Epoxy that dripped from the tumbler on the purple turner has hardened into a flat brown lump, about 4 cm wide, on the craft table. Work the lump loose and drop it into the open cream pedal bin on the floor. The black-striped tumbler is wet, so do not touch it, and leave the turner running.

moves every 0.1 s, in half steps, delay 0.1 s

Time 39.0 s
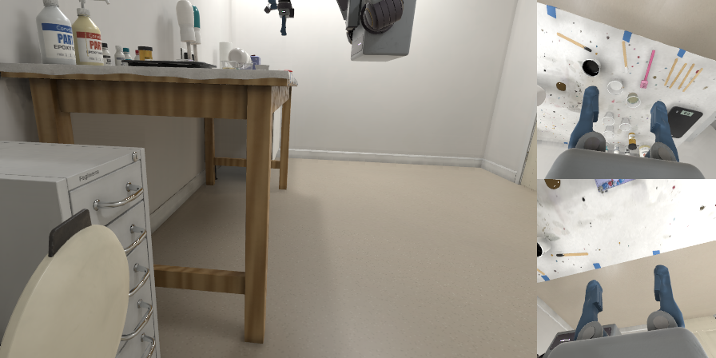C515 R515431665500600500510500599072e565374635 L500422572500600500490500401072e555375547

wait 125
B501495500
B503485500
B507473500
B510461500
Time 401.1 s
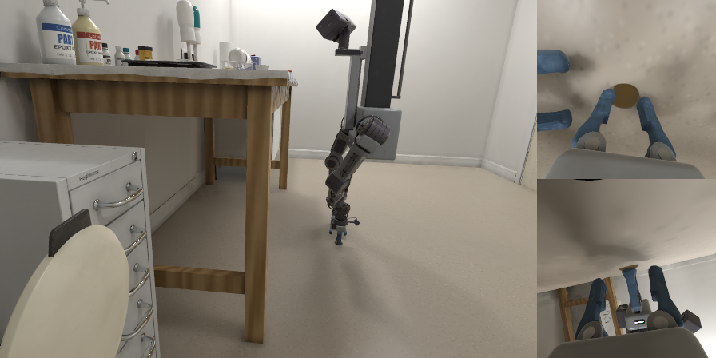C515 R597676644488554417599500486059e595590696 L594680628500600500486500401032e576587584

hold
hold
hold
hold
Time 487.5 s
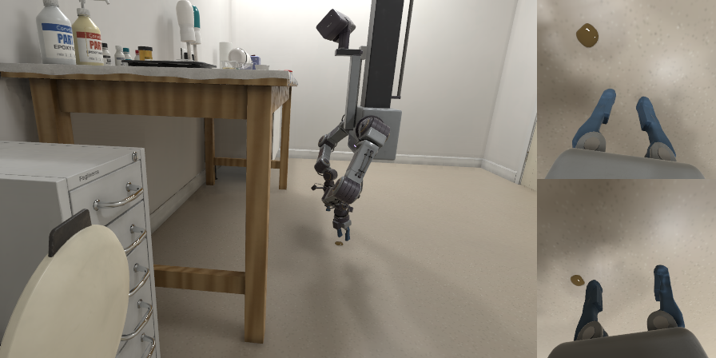C515 R586650670500600500511500599072e588568723 L591658595521597515556500417030e572580534

hold
hold
hold
R500498500
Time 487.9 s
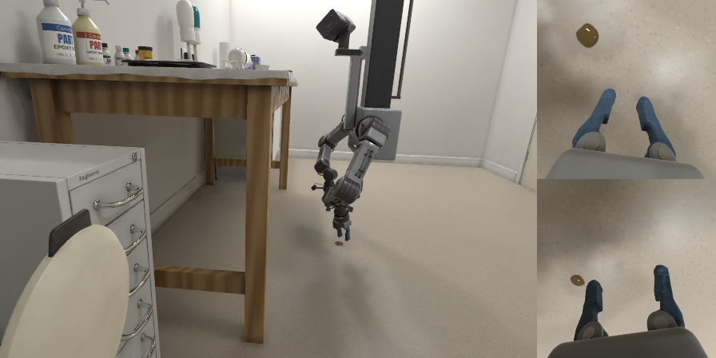C515 R586650670500600500511500599072e588568723 L591658595521597515556500417030e572580534

R500494500e503496499 L500494500e507496499
R500488500e503490499 L500488500e507490499
R500480500e503480499 L500478500e504480500
R500472500e501472498 L500472500e502470501
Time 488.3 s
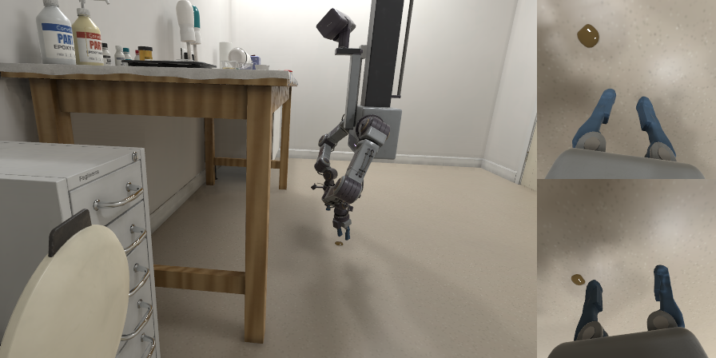C515 R586649670500600500511500599072e588568723 L591656595521597515556500417030e573579534

R500464500e501462498 L500464500e500462500
R500456500e501456498 L500456500e500454500
R500448500e500450500 L500448500e500450500
R500440500e498448499 L500442500e498446499
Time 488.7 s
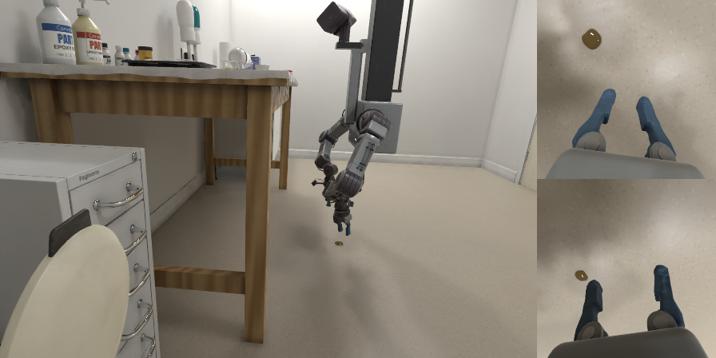C515 R586642670500600500511500599072e588562723 L591650595521597515556500417030e573573534

R500438500e497446501 L500438500e498446499
R500440500e497446501 L500440500e498446499
R500446500e498448499 L500444500e499448502
R500450500e498450499 L500450500e499450502
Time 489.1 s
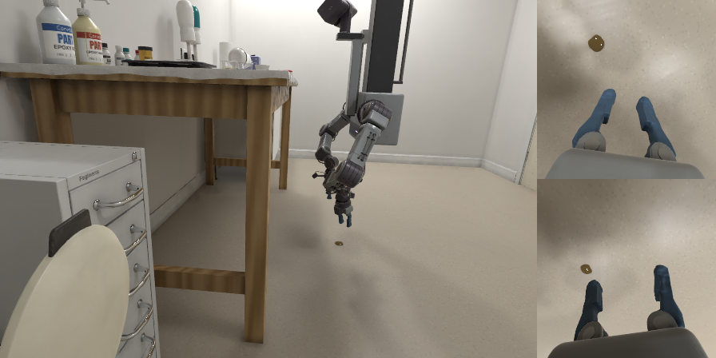C515 R586632670500600500511500599072e588552723 L591639595521597515556500417030e573564534

R500450500e498452499 L500450500e499450502
R500452500e501452498 L500452500e499452502
R500450500e500452500 L500450500e500450500
R500452500e501452498 L500452500e502452501
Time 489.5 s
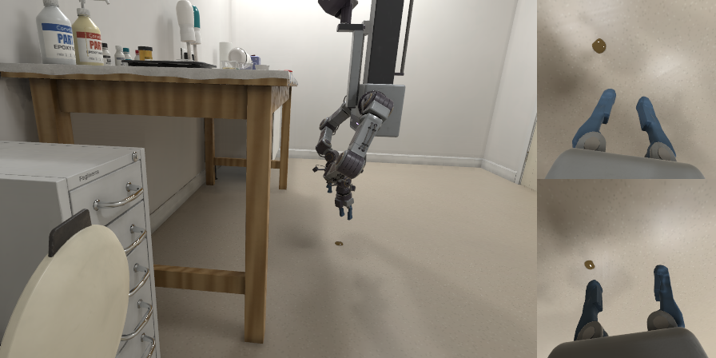C515 R586623670500600500511500599072e588544723 L591631595521597515556500417030e572555534

R500452500e500452500 L500452500e502452501
R500454500e501452498 L500454500e501452503
R500450500e498450499 L500450500e499450502
R500448500e498450499 L500448500e499450502
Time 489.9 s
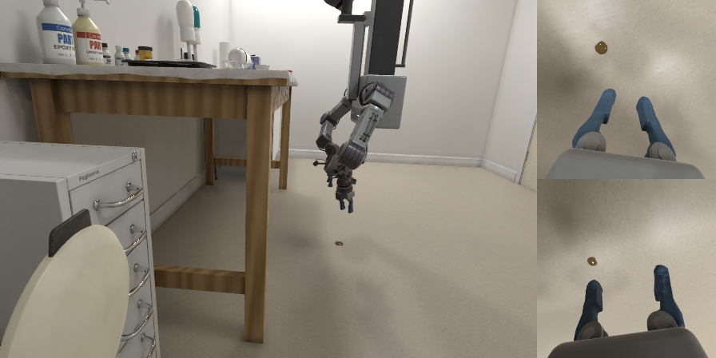C515 R586615670500600500511500599072e588535723 L591622595521597515556500417030e572547534

R500452500e500452500 L500452500e500450500
R500454500e501452498 L500454500e502452501
R500450500e500450500 L500450500e499450502
R500448500e498450499 L500448500e500450500
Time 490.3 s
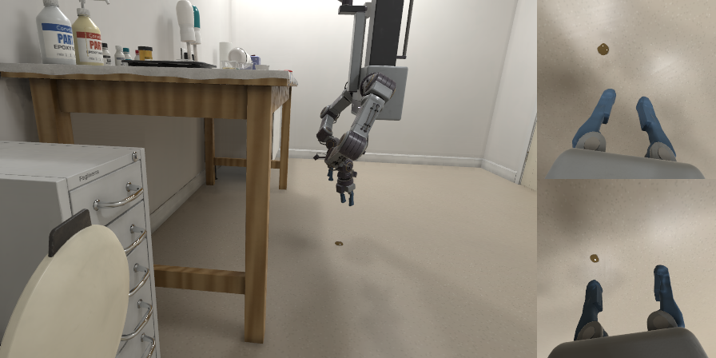C515 R586606670500600500511500599072e588527723 L591614595521597515556500417030e572538534

R500450500e500452500 L500452500e500450500
R500454500e501452498 L500454500e502452501
R500452500e501452498 L500452500e501450503
R500452500e501450498 L500450500e500450500
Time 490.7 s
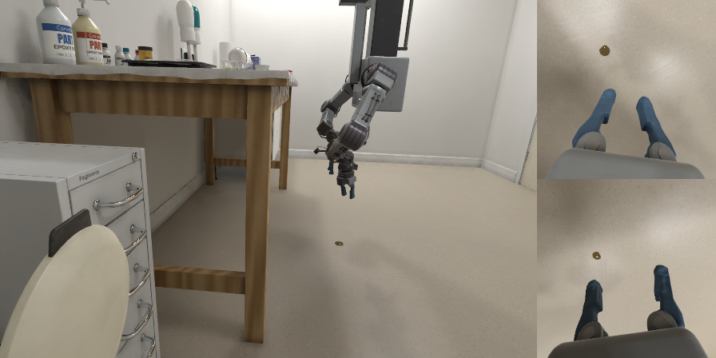C515 R586598670500600500511500599072e588518723 L591605595521597515556500417030e572530534

R500446500e500450500 L500446500e500448500
R500448500e500450500 L500448500e500450500
R500448500e500450500 L500448500e500450500
R500452500e498450499 L500452500e499450502
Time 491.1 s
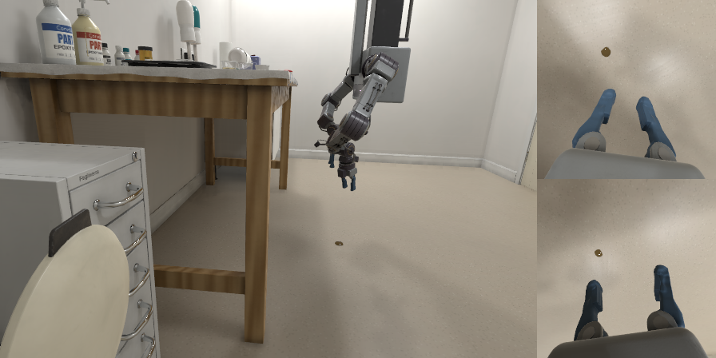C515 R586589670500600500511500599072e588510723 L591596595521597515556500417030e572521534

R500452500e501450498 L500452500e501450503
R500450500e501450498 L500450500e501450503
R500448500e500450500 L500448500e500450500
R500450500e498450499 L500450500e500450500
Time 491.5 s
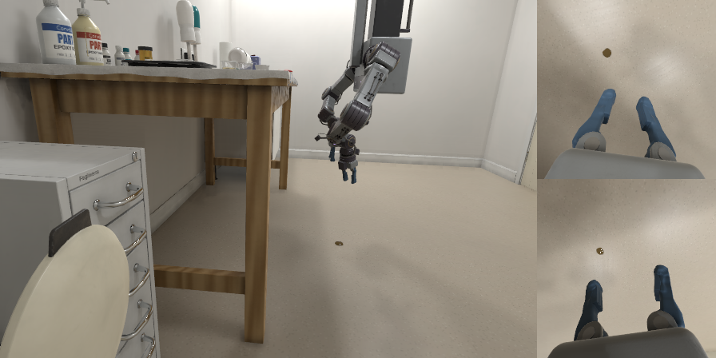C515 R586580670500600500511500599072e588501723 L591588595521597515556500417030e572512534

R500450500e498450499 L500452500e500450500
R500452500e501450498 L500452500e499450502
R500448500e500450500 L500448500e499450502
R500450500e500450500 L500450500e500450500
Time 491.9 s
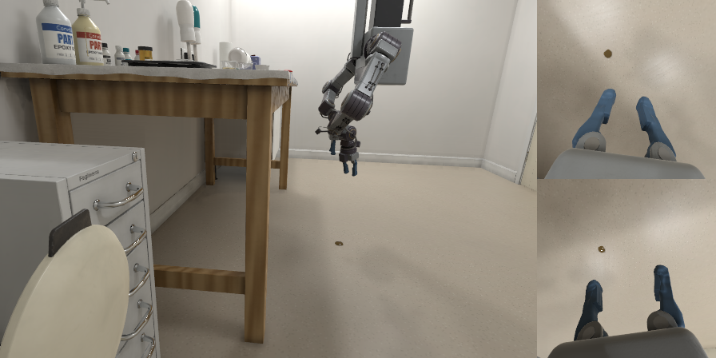C515 R586572670500600500511500599072e588492723 L591579595521597515556500417030e572504534

R500450500e500450500 L500450500e502450501
R500450500e500450500 L500450500e502450501
R500452500e501450498 L500450500e502450501
R500450500e500450500 L500450500e499450502
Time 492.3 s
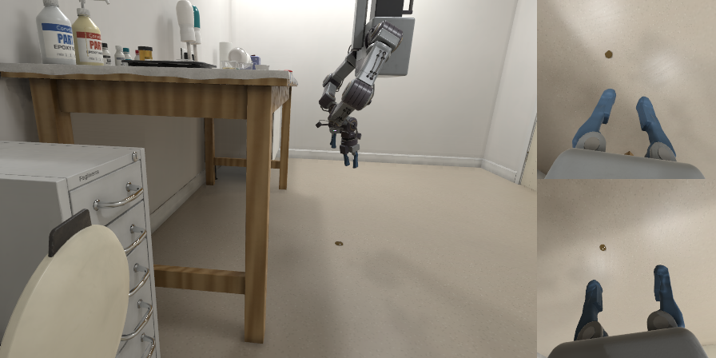C515 R586563670500600500511500599072e588483723 L591570595521597515556500417030e572495534

R500452500e500450500 L500452500e499450502
R500454500e501452498 L500454500e499450502
R500460500e503452499 L500458500e504452502
R500466500e503458497 L500466500e504458502
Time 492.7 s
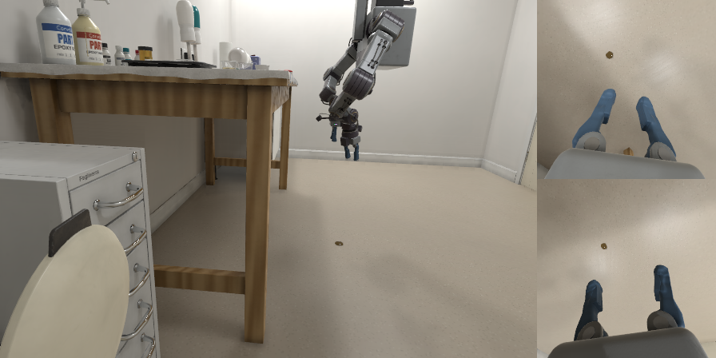C515 R586555670500600500511500599072e588475723 L591562595521597515556500417030e572486534

R500474500e503468499 L500474500e504468502
R500482500e500480500 L500484500e502480501
Re500492500
hold
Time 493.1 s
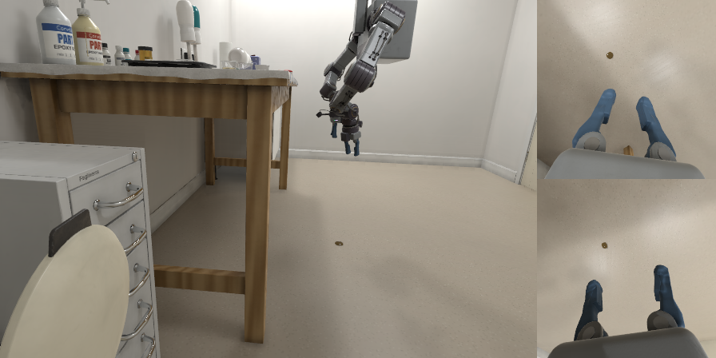C515 R586551670500600500511500599072e588469723 L591558595521597515556500417030e573480534

hold
L500498500
L500498500
hold
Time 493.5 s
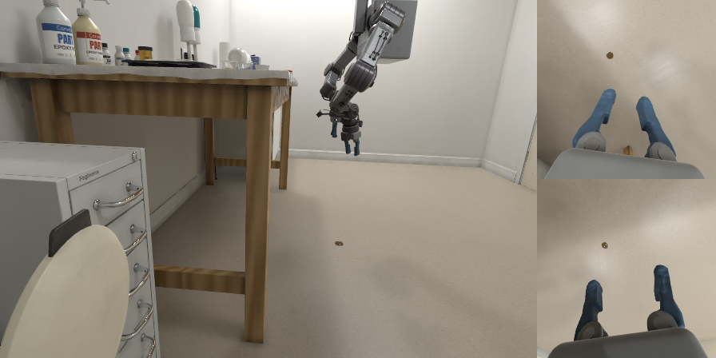C515 R586550670500600500511500599072e588469723 L591558595521597515556500417030e573480534

hold
hold
B500501500
B499506500
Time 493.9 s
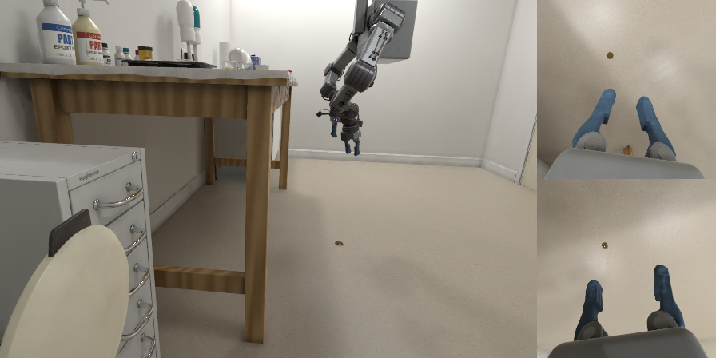C515 R586550670500600500511500599072e588469723 L591558595521597515556500417030e573480534

B499513500
B498523500
B498532500
B497540500
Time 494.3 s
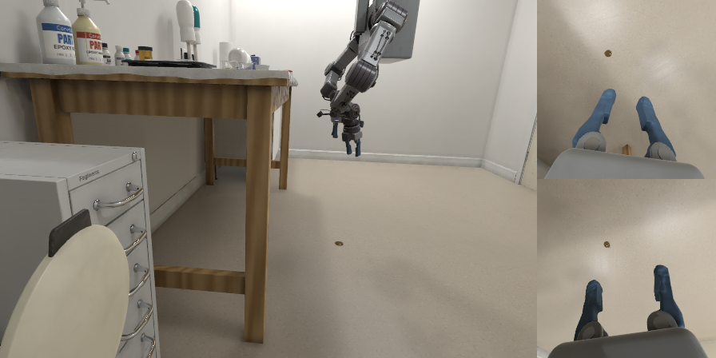C515 R586550664500600500511500599072e588469718 L591558589521597515556500417030e573480529

B496547500
B495554500
B495560500
B495565500
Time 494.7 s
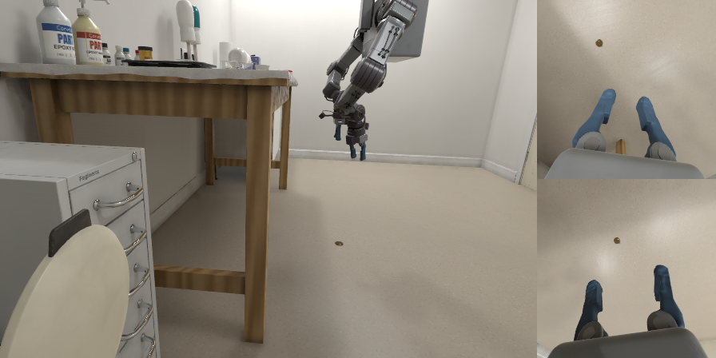C515 R585550644500600500511500599072e588469699 L591558569521597515556500417030e573480510

B494568500
B494571500
B494573500
B494574500
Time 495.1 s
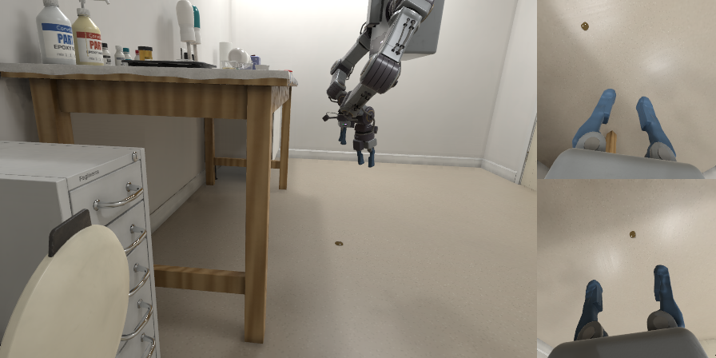C515 R585550615500600500511500599072e588469671 L591558540521597515556500417030e572480482

B493573500
B494572500
B494569500
B495565500
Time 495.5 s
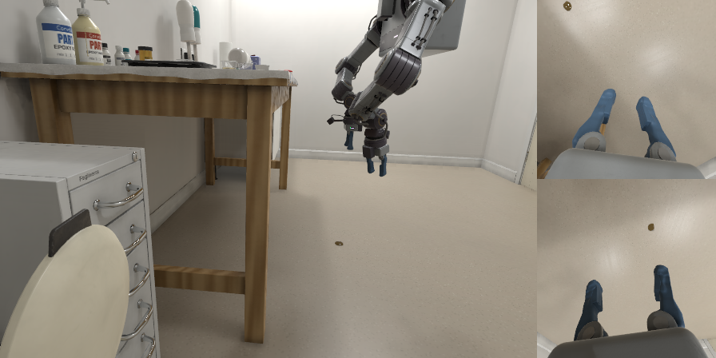C515 R585550584500600500511500599072e587469641 L590558509521597515556500417030e572480452

B495560500
B495555500
B496549500
B497541500
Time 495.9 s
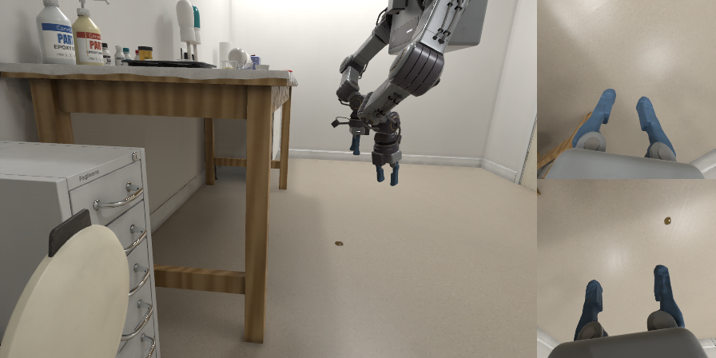C515 R584550560500600500511500599072e587469615 L590558484521597515556500417030e571480426

B497533499
B498525499
B499516500
hold
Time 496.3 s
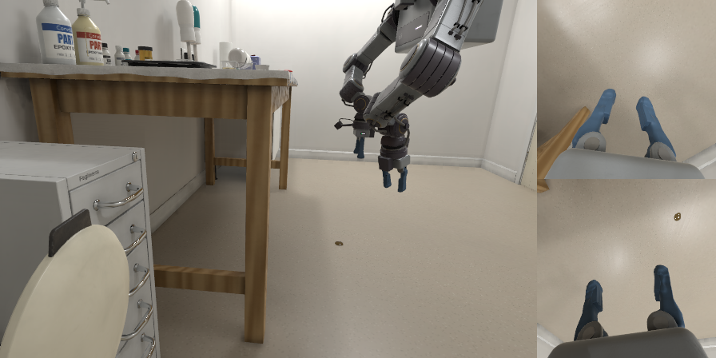C515 R584550547500600500511500599072e587469600 L589558471521597515556500417030e571480411

hold
hold
hold
hold
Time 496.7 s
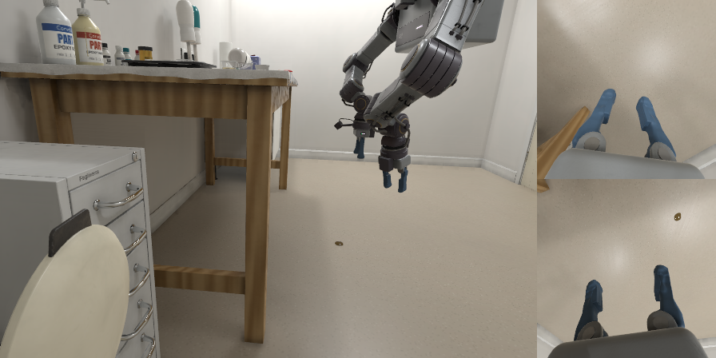C515 R584550547500600500511500599072e586469599 L589558472521597515556500417030e571480410

hold
hold
hold
hold
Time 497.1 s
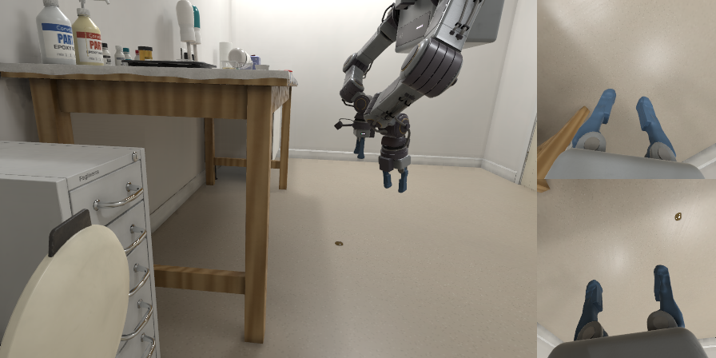C515 R584550546500600500511500599072e586469599 L589558471521597515556500417030e571480410

hold
hold
hold
hold
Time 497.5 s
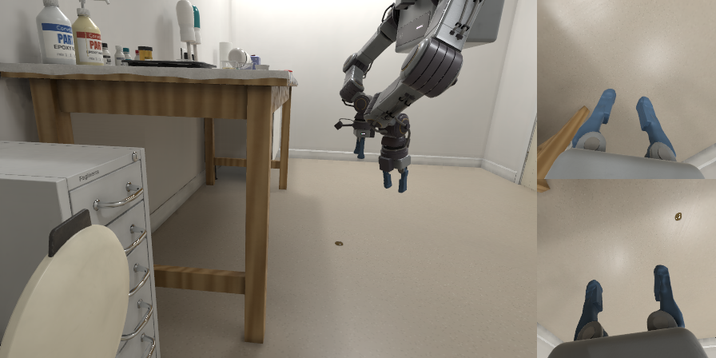C515 R584550546500600500511500599072e586469599 L589558471521597515556500417030e571480410

R493490501
R486478502
R469454505
R456434510
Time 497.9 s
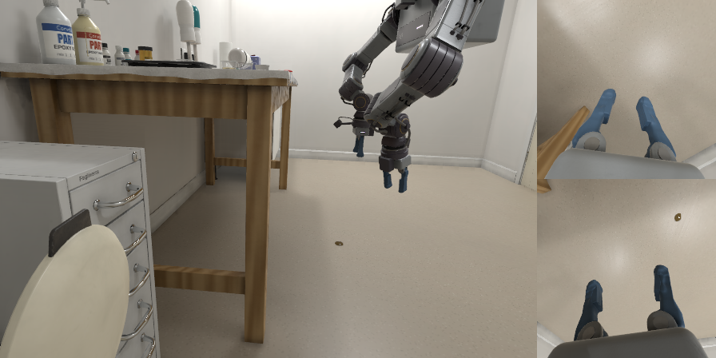C515 R582548546500600500511500599072e586468599 L589558471521597515556500417030e571480410

R439412514e445446505
R430398518e432422504
R425390518e428402504
R425386520e437388504
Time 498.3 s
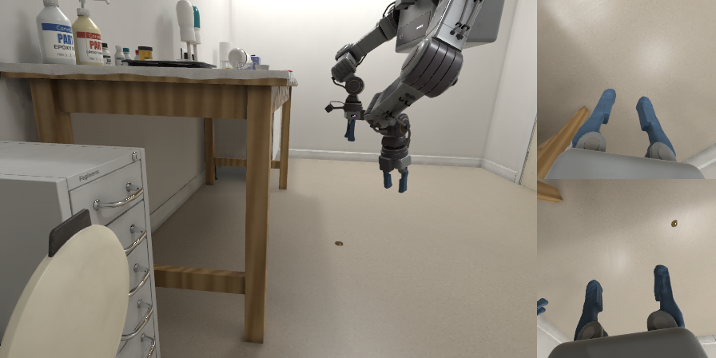C515 R572533549499600499511501599072e578460600 L589558471521597515556500417030e571480410

R425384518e448378502
R429380516e462366502
R437376513e477366498 Le498498499
R446374508e492366498
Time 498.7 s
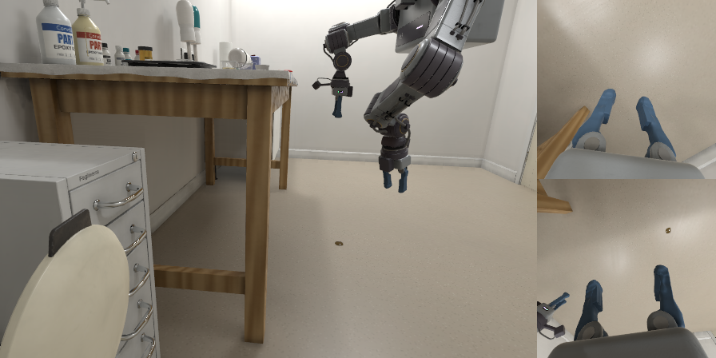C515 R560513552499600500511500599072e569440601 L589558471521597515556500417030e571480410

R457372502e505366494
R463368498e517366486
R469366496e531368481
R469366495e541374477
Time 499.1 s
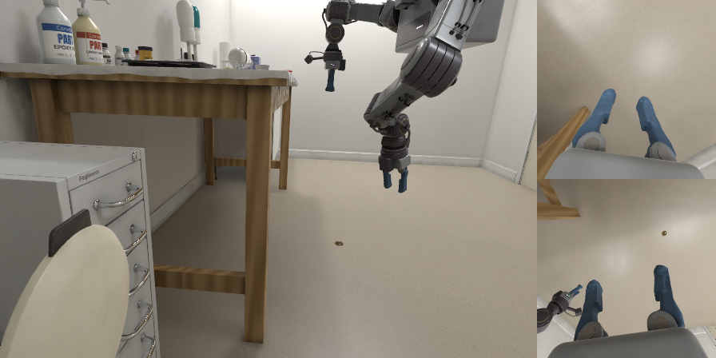C515 R552490552499600500511500599072e569417600 L589558471521597515556500417030e571480410

R468366494e547380469
R460370495e549388461
R445386495500496500500e537402449
R427406495500494500500e514426441
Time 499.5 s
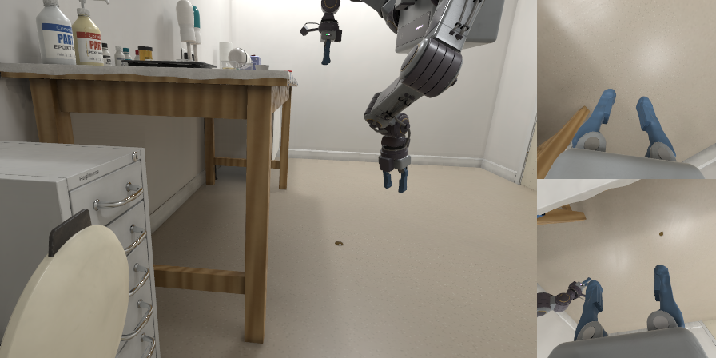C515 R546468552500600500511500599072e577396596 L589558471521597515556500417030e571480410

R403430495500490500500
R385450495500490500500
R375470495500488500500
R372486496500490500500
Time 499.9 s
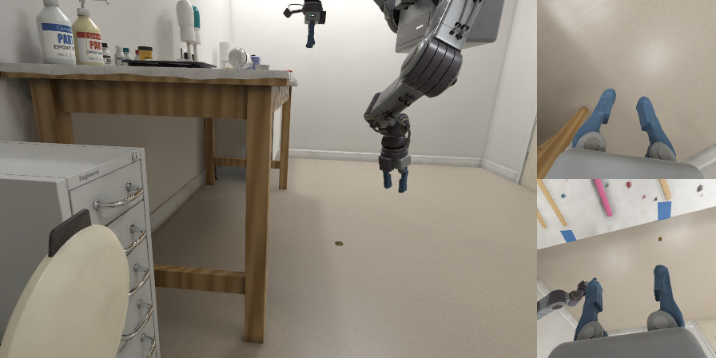C515 R530456551501600500506500600072e576386585 L589558471521597515556500417030e571480410

R376506496
R384520497501496503500
R391532498
R395538498
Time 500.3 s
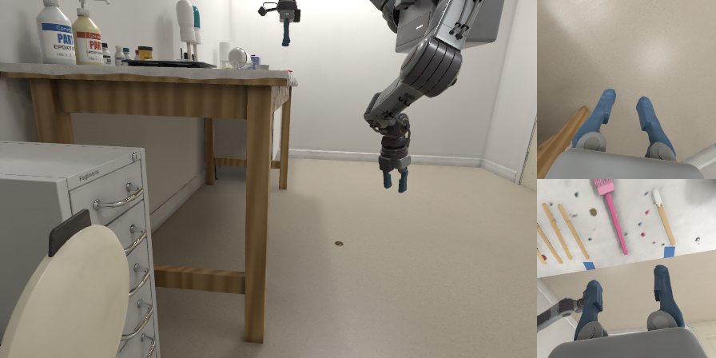C515 R509456550501600500502500600072e564387569 L589558471521597515556500417030e571480410

R403538499
R415534498
R436526499
R457518498
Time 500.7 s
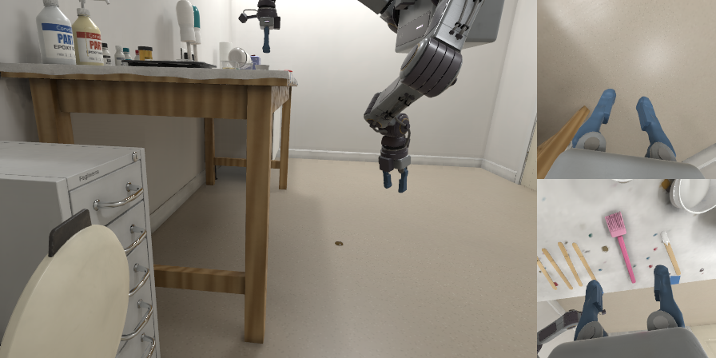C515 R494462550501600500502500600072e554398555 L589558471521597515556500417030e571480410

R476510500
hold
hold
hold
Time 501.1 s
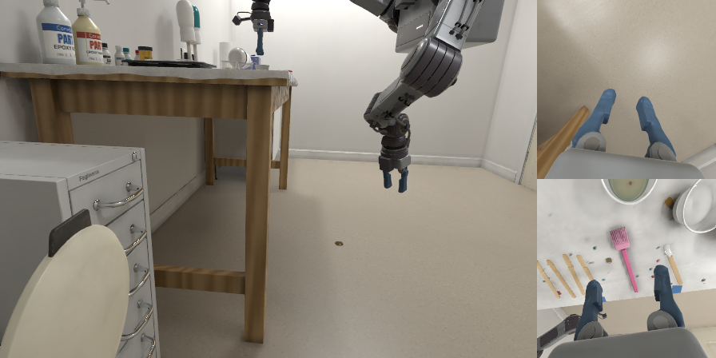C515 R490464550500600500501500600072e551404550 L589558471521597515556500417030e571480410

hold
hold
hold
hold
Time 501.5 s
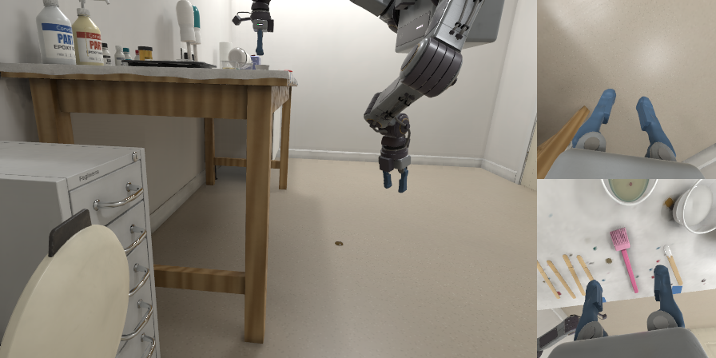C515 R489464550500600500501500600072e551404550 L589558471521597515556500417030e571480410

hold
hold
hold
hold
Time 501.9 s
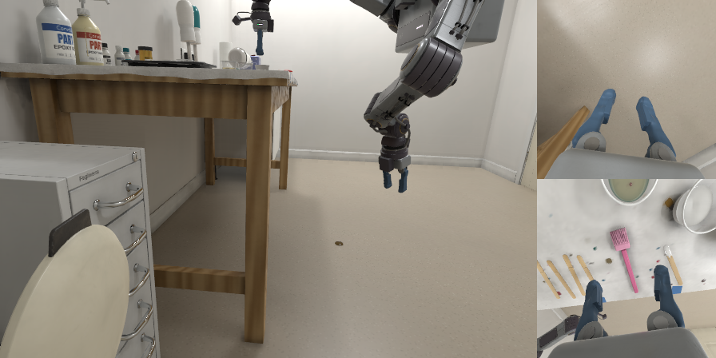C515 R489464550500600500501500600072e551404551 L589558471521597515556500417030e571480410

hold
hold
hold
hold
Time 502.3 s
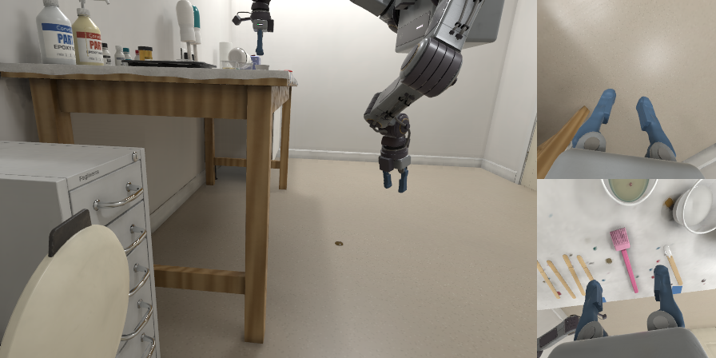C515 R489464550500600500501500600072e551404551 L589558471521597515556500417030e571480410

hold
hold
hold
hold
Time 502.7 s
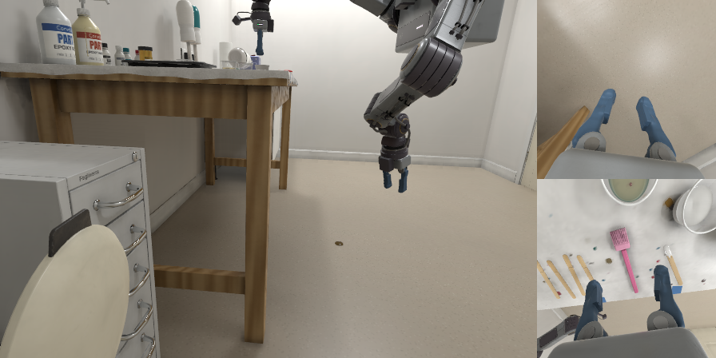C515 R489464550500600500501500600072e551404551 L589558471521597515556500417030e571480410

hold
hold
hold
hold
